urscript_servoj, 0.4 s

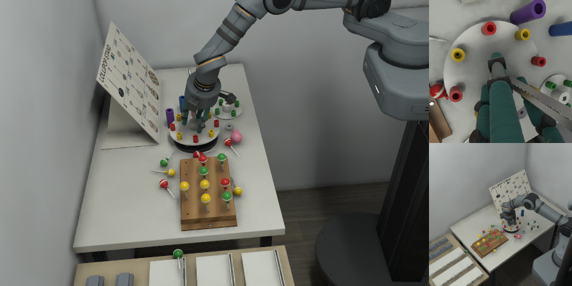R joints 48 -70 69 70 -48 47 -1, 664 -41 75, 24 -31 -92, 56 -73 39, 47. Torso joints 850. Base. Camera 512 1086 906, 6 -77 -63, -100 -4 -4
servoj([0.8400, -1.2137, 1.1990, 1.2222, -0.8355, 0.8185, -0.0162])
rq_move(161)
set_torso([0.850])
set_base([0.000, 0.000, 0.0000])

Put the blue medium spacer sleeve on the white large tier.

servoj([0.8444, -1.2227, 1.1850, 1.2338, -0.8349, 0.8239, -0.0156])
set_base([0.000, 0.000, 0.0003])
